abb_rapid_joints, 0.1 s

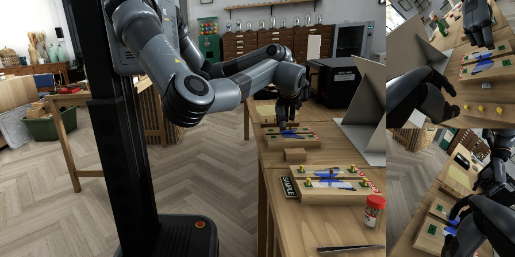R joints 29 40 -48 109 63 -61 -26, 489 -30 65, 1 0 -100, 18 98 0, 16, tips 17 24 108, 26 69 109, 6 43 74, -13 40 66. L joints 18 27 -17 101 51 -74 -29, 577 154 89, 1 -2 -100, -57 82 -3, 8, tips 17 -29 124, 25 -63 125, 6 -44 75, -13 -41 67. Torso joints 663. Base. Camera 323 -887 395, -16 92 -35, 99 13 -8
T_ROB_R: MoveAbsJ [29.2,40.4,-48.2,109.0,63.4,-60.6,-25.8], vmax, fine, tool0;
T_ROB_R: g_MoveTo 16.4;
T_ROB_R: Set_thumb [16.8,23.5,107.8];
T_ROB_R: Set_index [26.0,69.3,109.1];
T_ROB_R: Set_middle [5.6,43.5,74.4];
T_ROB_R: Set_ring [-13.1,40.2,66.2];
T_ROB_L: MoveAbsJ [18.2,26.8,-17.1,100.7,50.7,-73.9,-28.5], vmax, fine, tool0;
T_ROB_L: g_MoveTo 7.9;
T_ROB_L: Set_thumb [17.0,-29.1,123.6];
T_ROB_L: Set_index [24.9,-63.0,125.1];
T_ROB_L: Set_middle [5.6,-43.9,75.0];
T_ROB_L: Set_ring [-13.1,-40.5,67.2];
Set_torso [663.5];
Set_base [0.0,0.0,0.0];

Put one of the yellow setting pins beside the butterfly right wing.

T_ROB_R: MoveAbsJ [30.4,42.8,-45.1,110.2,66.6,-63.0,-24.9], vmax, fine, tool0;
T_ROB_R: g_MoveTo 16.6;
T_ROB_R: Set_thumb [16.8,23.6,107.8];
T_ROB_R: Set_index [26.2,69.3,109.1];
T_ROB_R: Set_middle [5.6,43.5,74.3];
T_ROB_R: Set_ring [-13.3,39.9,66.3];
T_ROB_L: MoveAbsJ [14.6,24.9,-17.3,103.8,42.3,-70.8,-19.1], vmax, fine, tool0;
T_ROB_L: g_MoveTo 8.1;
T_ROB_L: Set_thumb [16.9,-29.1,123.7];
T_ROB_L: Set_index [24.9,-62.7,125.4];
T_ROB_L: Set_middle [5.6,-43.9,75.3];
T_ROB_L: Set_ring [-13.1,-40.1,67.1];
